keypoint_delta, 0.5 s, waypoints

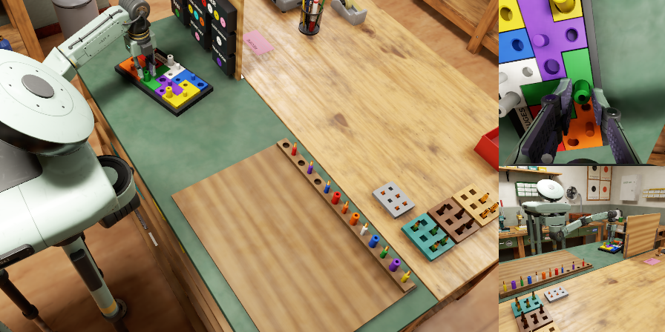R -294 1110 1193, 0 100 0, -79 0 -62, 25. Base. Camera 2079, 3 81 59, 100 -4 0

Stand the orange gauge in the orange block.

R522463481501501500501501500 B500500500
